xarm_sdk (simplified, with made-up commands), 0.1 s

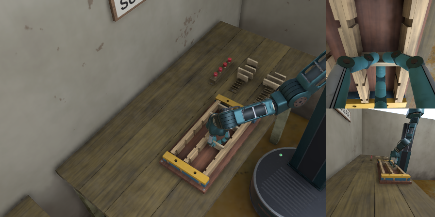R 513 -241 67, 4 2 -100, 30 95 3, 11, tips 0 -12 152, 11 6 151, -14 8 152. Base. Camera 1109 301 1260, -34 -55 -77, -80 60 -7
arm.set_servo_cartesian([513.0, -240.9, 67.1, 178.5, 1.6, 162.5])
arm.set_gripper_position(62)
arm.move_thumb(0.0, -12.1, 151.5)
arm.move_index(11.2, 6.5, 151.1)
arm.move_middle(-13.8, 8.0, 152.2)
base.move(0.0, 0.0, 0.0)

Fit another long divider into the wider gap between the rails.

arm.set_servo_cartesian([512.6, -240.8, 60.9, 178.5, 1.7, 162.5])
arm.set_gripper_position(0)
arm.move_thumb(0.0, -10.5, 150.8)
arm.move_index(7.5, 7.6, 150.2)
arm.move_middle(-5.9, 3.0, 148.3)
base.move(0.1, 0.0, 0.0)
